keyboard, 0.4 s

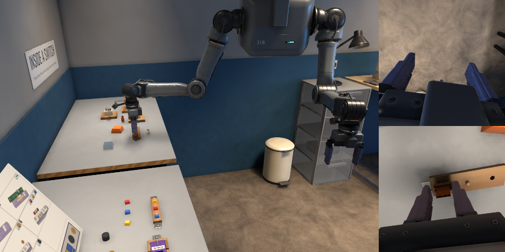R -299 590 1375, 0 100 0, -21 0 98, 38. L 575 554 951, 0 100 0, -100 0 6, 94. Base. Camera 643, -1 39 92, 100 2 0

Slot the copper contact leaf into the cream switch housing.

R> f1 x18
